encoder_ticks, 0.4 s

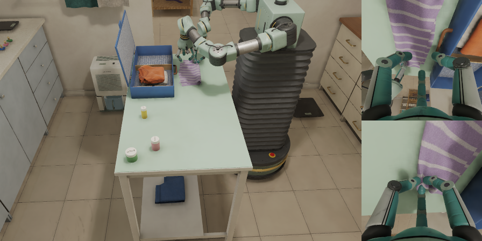R joints 81 35 -99 115 94 -91 126, 469 -127 865, 18 5 -98, 95 -27 16, 6, tips 0 -12 146, 11 5 147, -8 4 147. L joints 76 13 -67 80 118 -118 -41, 553 -2 966, 0 -22 -98, 81 58 -13, 48, tips 0 32 147, 27 -16 147, -28 -16 147. Torso joints 379. Base. Camera 650 1597 1855, -3 -75 -66, -100 5 -1
2974,2451,924,3360,3121,1010,3478,6,0,-12,146,11,5,147,-8,4,147,2914,2195,1291,2956,3392,705,1577,48,0,32,147,27,-16,147,-28,-16,147,379,0,0,2048

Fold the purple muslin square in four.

2941,2489,929,3462,2951,1008,3567,0,0,-4,143,0,0,141,3,-2,140,2916,2098,1287,2875,3360,667,1512,47,0,32,147,27,-16,147,-28,-16,147,378,0,0,2048
